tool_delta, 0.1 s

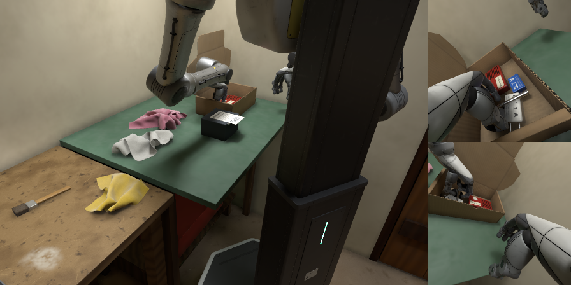R 311 437 1202, 0 100 0, -44 0 90, 63, tips 12 11 134, 25 90 135, 7 90 135, -11 91 132. L 41 518 1238, 0 100 0, -41 0 -91, 9, tips 17 -33 122, 18 -69 124, 7 -47 80, -11 -43 71. Base. Camera 1350, 1 50 87, 100 -3 0

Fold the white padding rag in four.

R500501499500500500501t500500500i500500500m500500500r500500500 L500500494500500500499t500500500i500500500m500500500r500500500 B500500500
